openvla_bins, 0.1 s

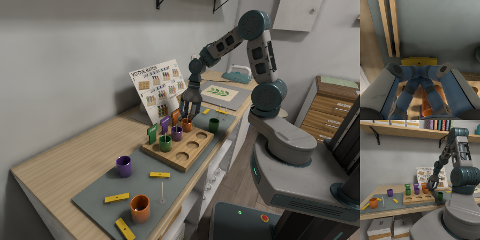R 40 -9 913, -17 94 30, 30 34 -89, 2, tips 0 -10 158, 11 0 158, 0 11 158, -11 0 158. Camera 520, 5 -85 -52

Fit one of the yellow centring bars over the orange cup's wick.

128 131 131 128 128 128 0 128 128 128 128 128 128 128 128 128 128 128 128
